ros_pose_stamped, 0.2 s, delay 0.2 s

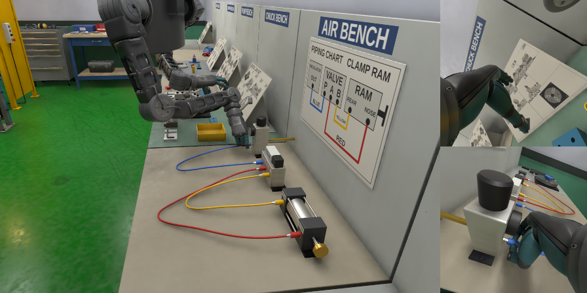R 403 7 882, 25 12 -96, 40 -92 -1, 2, tips 18 33 107, 19 56 109, 6 44 63, -10 43 56. L 170 260 1023, 25 66 -71, -75 -34 -57, 96, tips 15 12 123, 21 -106 124, 4 -106 125, -13 -107 122. Base. Camera 710 -1111 1445, -32 84 -44, 93 36 1
right_pose: {position: {x: 0.4031, y: 0.0070, z: 0.8824}, orientation: {x: -0.969, y: -0.201, z: -0.138, w: 0.035}}
right_gripper: {position: 0.0016}
right_thumb: {thumb_x: 0.0176, thumb_y: 0.0335, thumb_z: 0.1066}
right_index: {index_x: 0.0186, index_y: 0.0557, index_z: 0.1093}
right_middle: {middle_x: 0.0064, middle_y: 0.0445, middle_z: 0.0627}
right_ring: {ring_x: -0.0099, ring_y: 0.0434, ring_z: 0.0556}
left_pose: {position: {x: 0.1701, y: 0.2597, z: 1.0227}, orientation: {x: -0.816, y: 0.437, z: 0.049, w: 0.375}}
left_gripper: {position: 0.0960}
left_thumb: {thumb_x: 0.0150, thumb_y: 0.0120, thumb_z: 0.1231}
left_index: {index_x: 0.0211, index_y: -0.1056, index_z: 0.1242}
left_middle: {middle_x: 0.0039, middle_y: -0.1062, middle_z: 0.1253}
left_ring: {ring_x: -0.0126, ring_y: -0.1069, ring_z: 0.1215}
base: {forward: 0.0000, left: 0.0000, turn_left: 0.000}

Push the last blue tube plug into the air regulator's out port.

right_pose: {position: {x: 0.4069, y: 0.0082, z: 0.8827}, orientation: {x: -0.969, y: -0.200, z: -0.138, w: 0.035}}
right_gripper: {position: 0.0000}
right_thumb: {thumb_x: 0.0204, thumb_y: 0.0535, thumb_z: 0.0931}
right_index: {index_x: 0.0243, index_y: 0.0305, index_z: 0.0898}
right_middle: {middle_x: 0.0065, middle_y: 0.0446, middle_z: 0.0627}
right_ring: {ring_x: -0.0099, ring_y: 0.0435, ring_z: 0.0556}
left_pose: {position: {x: 0.1706, y: 0.2597, z: 1.0228}, orientation: {x: -0.816, y: 0.437, z: 0.049, w: 0.375}}
